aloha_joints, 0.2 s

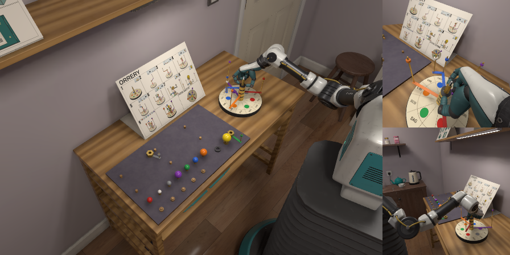R joints 25 42 85 62 -72 4, 543 -418 910, 0 37 -93, 100 0 0, 18, tips 17 23 107, 18 69 108, 7 44 67, -10 42 60, -22 40 54. Torso joints 353. Base. Camera 218 726 1902, 31 -59 -75, -88 -47 0
[0.439, 0.737, 1.477, 1.074, -1.262, 0.064, 0.19, 0.017, 0.023, 0.107, 0.018, 0.069, 0.108, 0.007, 0.044, 0.067, -0.010, 0.042, 0.060, -0.022, 0.040, 0.054, 0.353, 0.000, 0.000, 0.000]

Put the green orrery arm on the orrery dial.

[0.439, 0.738, 1.478, 1.074, -1.262, 0.065, 0.23, 0.016, 0.021, 0.107, 0.017, 0.073, 0.108, 0.007, 0.044, 0.073, -0.010, 0.041, 0.065, -0.021, 0.039, 0.058, 0.353, 0.000, 0.000, 0.000]
